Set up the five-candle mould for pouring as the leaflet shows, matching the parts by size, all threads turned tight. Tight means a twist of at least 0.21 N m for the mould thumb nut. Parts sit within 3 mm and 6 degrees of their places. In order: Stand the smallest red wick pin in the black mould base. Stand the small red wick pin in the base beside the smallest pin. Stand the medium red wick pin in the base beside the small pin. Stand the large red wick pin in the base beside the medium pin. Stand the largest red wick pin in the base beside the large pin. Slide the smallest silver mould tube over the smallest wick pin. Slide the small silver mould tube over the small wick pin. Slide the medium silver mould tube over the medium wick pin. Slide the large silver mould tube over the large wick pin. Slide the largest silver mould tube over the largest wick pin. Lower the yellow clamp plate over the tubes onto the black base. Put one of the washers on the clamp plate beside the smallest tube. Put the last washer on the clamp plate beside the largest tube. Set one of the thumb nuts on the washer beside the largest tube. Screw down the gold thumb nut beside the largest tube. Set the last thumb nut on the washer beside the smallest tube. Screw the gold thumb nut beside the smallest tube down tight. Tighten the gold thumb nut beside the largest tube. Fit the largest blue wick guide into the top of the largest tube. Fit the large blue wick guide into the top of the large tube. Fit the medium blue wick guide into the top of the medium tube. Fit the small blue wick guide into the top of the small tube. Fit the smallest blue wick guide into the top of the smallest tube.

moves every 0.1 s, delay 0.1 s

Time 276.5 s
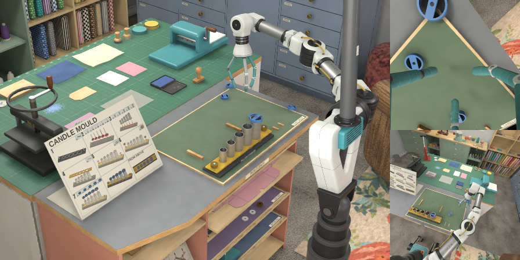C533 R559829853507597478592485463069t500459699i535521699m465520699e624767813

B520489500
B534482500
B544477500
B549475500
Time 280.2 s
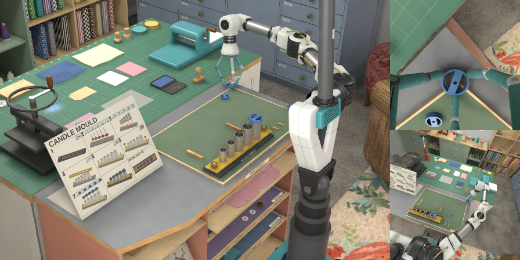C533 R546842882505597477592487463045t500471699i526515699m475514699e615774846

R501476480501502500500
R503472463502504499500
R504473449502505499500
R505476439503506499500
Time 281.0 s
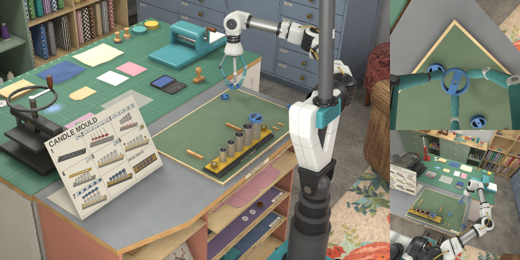C533 R548828853504599483587489452045t500471699i526515699m475515699e631769848

R505481436502507500500
R506481436503507499500e503489499
R506481435502506499500
R505480435502506499500
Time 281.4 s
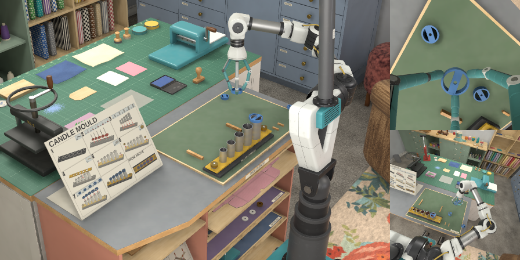C533 R549822832503599487583490445045t500471699i526515699m475515699e635766848

R505481436502506500500
R505481436503507500500i492497498
R506481436503507500500
R506481436503507499500
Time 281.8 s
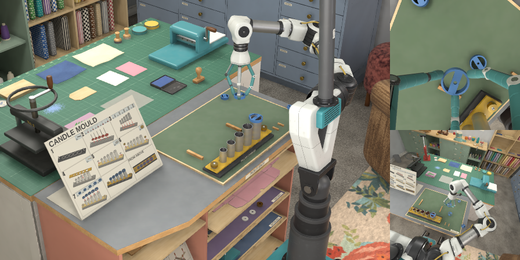C533 R551815810502600491578493438045t500471699i526515699m475515699e631762848

R505481436502507499500e475481492
R505481436502507500500e474477490
R505481436502506500500e472476488
R506481436503506500500e467476485
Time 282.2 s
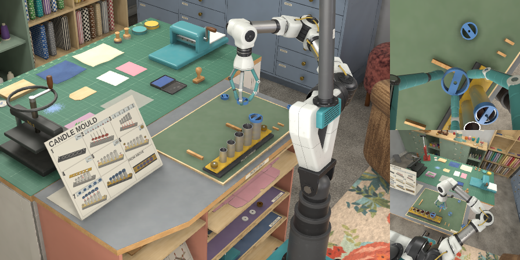C533 R552809788501600494573495432045t500472699i525515699m475515699e622755845

R505481436503507500500e463476481
R506482435503507500500e462473477
R506486437502507500500e464474475
R505495447502505500500
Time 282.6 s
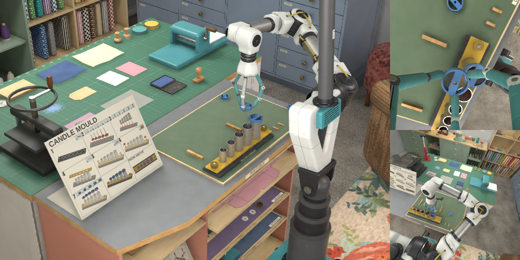C533 R554803766501600498567498426045t500472699i525515699m475515699e609745838

R504504458501504500500
R503506475
hold
hold
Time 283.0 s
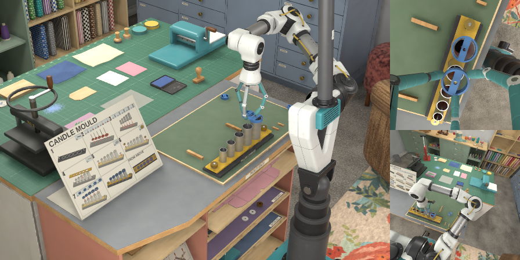C533 R555804753501600500564500423045t500472699i525515699m475515699e598738830

hold
Rt500505499i492495498m509496498
hold
hold
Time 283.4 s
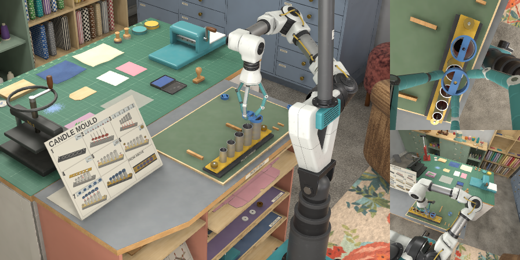C533 R555804753501600500564499423045t500472699i526515699m475515699e598739830

hold
R499500498
hold
hold
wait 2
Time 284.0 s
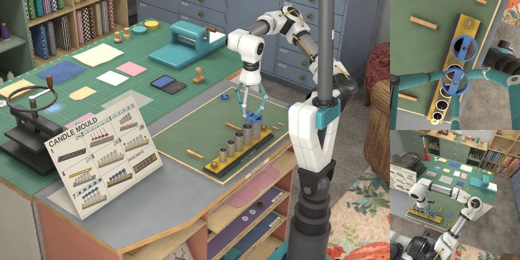C533 R555804753501600499564499423045t500472699i526515699m475515699e598739830

R501508498
R500516498500501501500
R500521498
R500520499
R500515499
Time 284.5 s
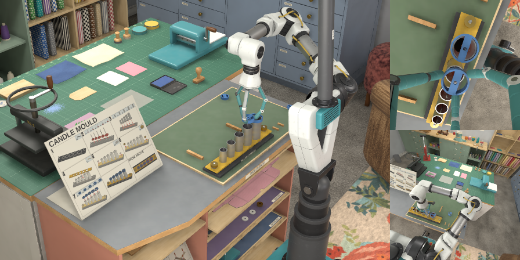C533 R555808753500600499563500422045t500472699i526515699m475515699e597741831

R500512498499500500500
R500509498
R500509499
R500509499
